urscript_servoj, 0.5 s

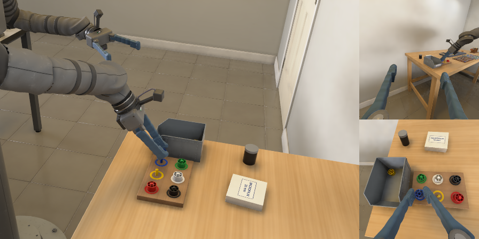R joints 90 43 -115 103 -150 61 61, 644 -216 59, 57 3 -82, 6 -100 0, 23. L joints -24 44 6 124 118 -28 112, 474 247 154, 75 -66 -7, -66 -74 -12, 124. Camera 661 -1083 690, 3 85 -52, 100 2 8
servoj([1.5685, 0.7554, -2.0015, 1.7897, -2.6176, 1.0611, 1.0629]) # right
rq_move(207) # right
servoj([-0.4104, 0.7742, 0.1057, 2.1558, 2.0681, -0.4895, 1.9605]) # left
rq_move(0) # left

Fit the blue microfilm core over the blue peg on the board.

servoj([1.5588, 0.7575, -2.0015, 1.7861, -2.6221, 1.0510, 1.0628]) # right
rq_move(225) # right
